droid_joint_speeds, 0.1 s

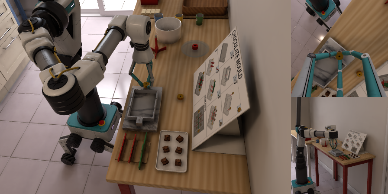R joints 99 50 -88 136 94 -92 68, 451 -134 57, 0 0 -100, 96 29 0, 21, tips 0 -17 199, 15 8 199, -13 10 200. Torso joints 276. Base. Camera 723 -892 847, -24 63 -74, 96 26 -8

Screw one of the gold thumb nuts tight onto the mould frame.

[0.00, 0.00, 0.00, -0.01, 0.00, -0.01, 1.38, 0.97, 0.000, 0.000, 0.000, 0.000, 0.000, 0.000, 0.000, 0.000, 0.000, 0.000, 0.000, 0.000, 0.00]
